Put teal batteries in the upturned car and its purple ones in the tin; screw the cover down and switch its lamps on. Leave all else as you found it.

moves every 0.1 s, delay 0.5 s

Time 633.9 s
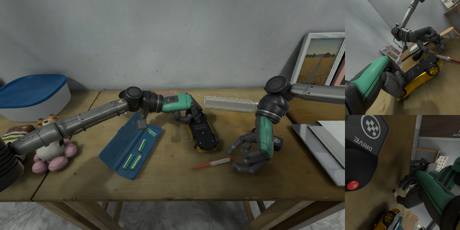C542 R541596310424564497527528408023t515528624i524566625m507566625r490540566l479539559e603526265 L519591343559581504420559495000t521456580i517450625m506456574r490460566l478461560e412558285 E505525

R508482507512473488500 L488470502
R508486507514469486500 L492480501
R508489507515468486500
R508490507515467486500
R507490507514467485500
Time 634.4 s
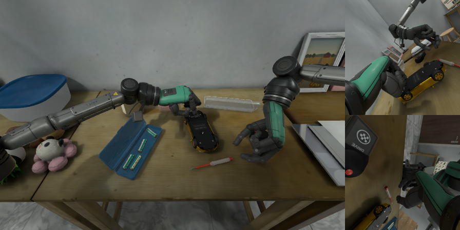C542 R544584311427568492538530413023t515528624i524566625m507566625r490540566l479539559e604521264 L517583344559581504419559495000t521456580i517452624m506456574r490460566l478461560e410554285 E505525

R506490506515467485500e491479498
R507490505515468485500e494479495
R507491504515468486500e498481492 L500499500
R507491504515468486500
R508491505515468486500
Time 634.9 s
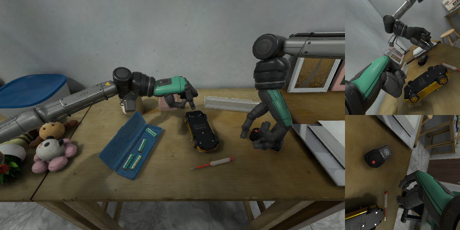C542 R550578314454586478583533454023t515528624i524566625m507566625r490540566l479539559e597512267 L514576344559581504419559495000t521456580i517452625m506456574r490460566l478461560e408550284 E505525

R508491504515468485500
R508492504515469485500
R508492505516470484500
R508492507518471483500e514500486
R508493508520472482500e519509487
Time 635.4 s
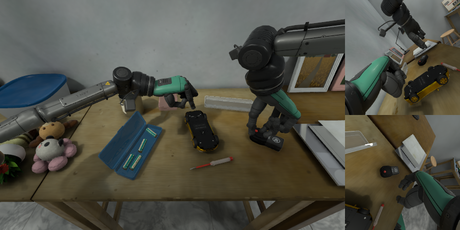C542 R555574317489598486598513513023t515528624i524566625m507566625r490540566l479539559e595502264 L514576344559581504419559495000t521456580i517452625m506456574r490460566l478461560e408550285 E505525

R509494509522475482500e520516489
R509494511524478481500e519524493
R508495514526482481500e519532497
R508496516529484481500e517536499
R509497518530485481500e515539498 Le500500500
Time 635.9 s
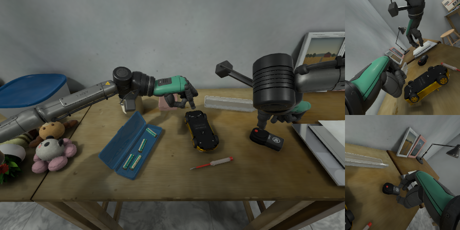C542 R560569321518597515576477560023t515528624i524566625m507566625r490540566l479539559e600499257 L514576344559581504419559495000t521456580i517452625m506456574r490460566l478461560e408550285 E505525

R509498517529486482500e512537497
R507499510519491488500e510525495
R504500504
hold
hold
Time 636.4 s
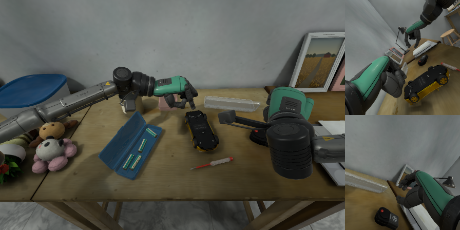C542 R565566330534571562537429560023t515528624i524566625m507566625r490540566l479539559e609511254 L514576344559581504419559495000t521456580i517452625m506456574r490460566l478461560e408550285 E505525

hold
hold
hold
hold
hold
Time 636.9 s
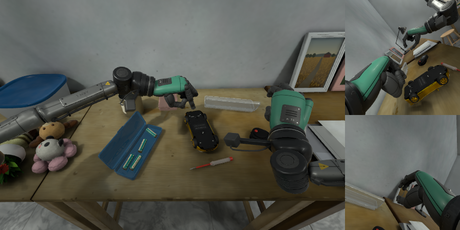C542 R567564334535551579520414546023t515528624i524566625m507566625r490540566l479539559e613521252 L514576344559581504419559495000t521456580i517452625m506456574r490460566l478461560e408550285 E505525

R501500500t500499500i500502500
Rt500491502i500512502m499506501r499500503l500500501
Rt500476502i499522502m499519502r499501525l501498514
R500500499501500500500t500469500i498532499m498527502r496527550l499509538
Rt500470497i497527497m498527500r496556549l494542546
Rm498521498r498556526l491562527
R500499500m499513498r501537504l495549504
Rr501517498l499525493
Rr501509499l500510495
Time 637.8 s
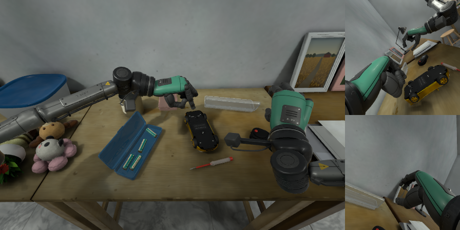C542 R567565334535551579521414546044t515518626i524578628m506574626r490539575l479538564e613521252 L514576344559581504419559495000t521456580i517452625m506456574r490460566l478461560e408550285 E505525

R497501499501501507500t500504501i500497501r500501499l500503499e502506500
R492504499502502520500t500503501i500498501m500497500e504520499
R489507498503503530500r500498500e504527499
R489507498504504534500e500522502
R489507498504504535500e499515503
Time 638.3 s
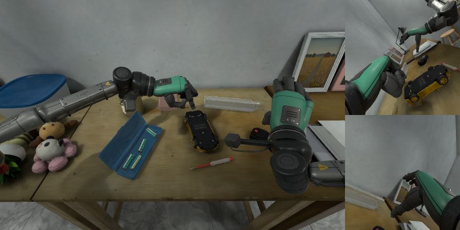C542 R567565334535550579521413546096t515488623i521605624m504606626r487603622l472600605e613521252 L514576344559581504419559495000t521456580i517452625m506456574r490460566l478461560e408550285 E505525

R488508499504503535500e499512502
R488509498504503535500e499511501
R488508498504503534500e498510501
R485508496504504534500e500517500
R482509496504504534500e499526499
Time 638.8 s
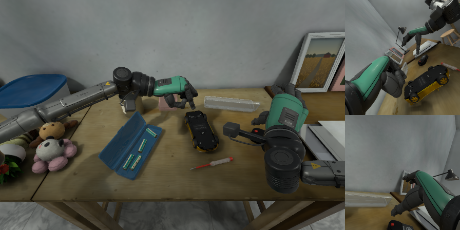C542 R563567334519556580551424541096t515491624i521602625m504603625r487604622l472602603e614530253 L514576344559581504419559495000t521456580i517452625m506456574r490460566l478461560e408550285 E505525

R476509493502504531500e494532502 L500500500
R468508490500504525500e486534510
R459505485498504516500e475537520
R454503483496504506500e463541526
R460501485495503500500e463535523
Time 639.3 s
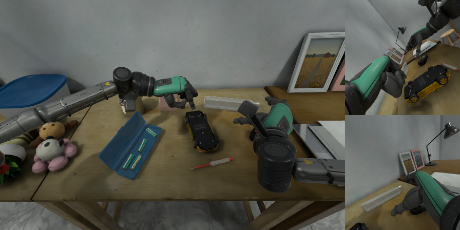C542 R556571333490552585588465532096t515491624i521602625m504603625r488604622l472602603e613536253 L514576344559581504419559495000t521456580i517452625m506456574r490460566l478461560e408550285 E505525

R473500490
R482499494499500500500e482516507
R480497496500497500500e478541492
R487499496499499500500e469569473
R495502496498502499500e467567467
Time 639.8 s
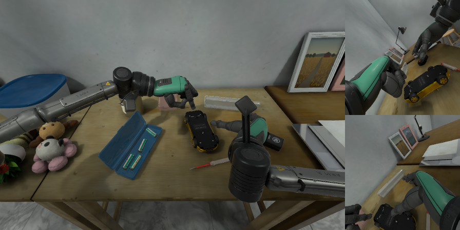C542 R538575327478547586597500525096t515491624i521602625m504603625r488604622l472602603e604554260 L514576344559581504419559495000t521456580i517452625m506456574r490460566l478461560e408550285 E505525

R498502496499504499500e471545475
R493500496500502499500e474527485
R490500495500501499500e476521489
R490500496499501499500e478518490
Re485511494
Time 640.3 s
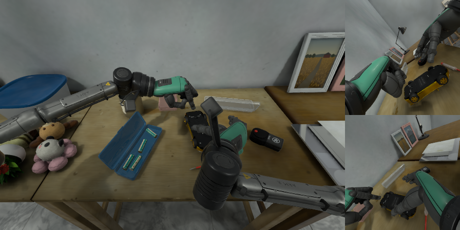C542 R526574324478551583597501525096t515491624i521602625m504603625r488604622l472602603e591573260 L514576344559581504419559495000t521456580i517452625m506456574r490460566l478461560e408550285 E505525

R498500499
hold
hold
hold
hold
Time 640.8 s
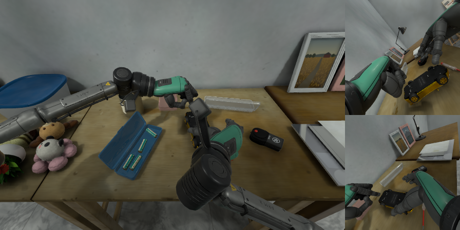C542 R524575322482553583598500521096t515491624i521602625m504603625r488604622l472602603e577589252 L514576344559581504419559495000t521456580i517452625m506456574r490460566l478461560e408550285 E505525

hold
R499499499
hold
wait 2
R499511506500501500500e494508491
R497523512500502500500e486516481
